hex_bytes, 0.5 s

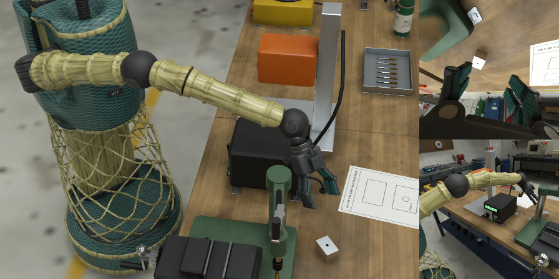R 253 1332 1179, 33 80 -50, 84 0 55, 76. Camera 1476, -4 68 73, 100 5 0

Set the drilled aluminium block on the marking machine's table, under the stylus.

737601AC07FA60C7F5523
